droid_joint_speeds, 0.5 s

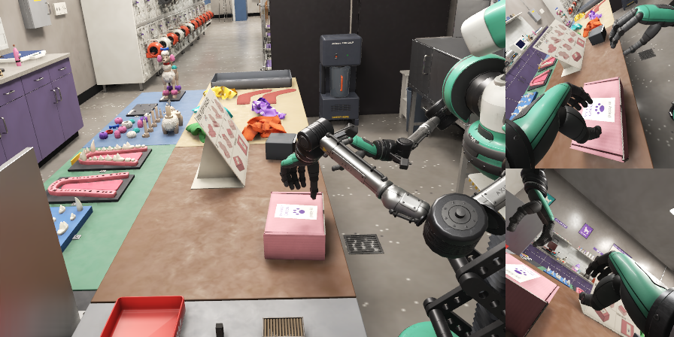R joints -2 62 -32 140 -60 -49 98, 461 -162 962, 86 12 -50, 49 9 87, 40, tips 15 19 124, 21 74 125, 4 75 125, -12 75 121, -28 77 109. L joints 69 32 -50 90 81 -76 -16, 539 42 969, -9 -8 -99, -44 90 -3, 50, tips 15 -15 124, 21 -79 126, 4 -79 125, -13 -79 121, -27 -81 109. Torso joints 239. Base. Camera 564 1059 1476, 10 -91 -40, -99 -9 -5

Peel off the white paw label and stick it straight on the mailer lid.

[0.00, 0.00, 0.00, 0.00, 0.00, 0.00, 0.00, 0.58, 0.000, 0.000, 0.000, 0.000, 0.000, 0.000, 0.000, 0.000, 0.000, 0.000, 0.000, 0.000, 0.000, 0.000, 0.000, 0.06, 0.12, 0.12, 0.00, 0.14, -0.15, -0.08, 0.48, 0.000, 0.000, 0.000, 0.000, 0.000, 0.000, 0.000, 0.000, 0.000, 0.000, 0.000, 0.000, 0.000, 0.000, 0.000, 0.000, 0.000, 0.000, 0.000]
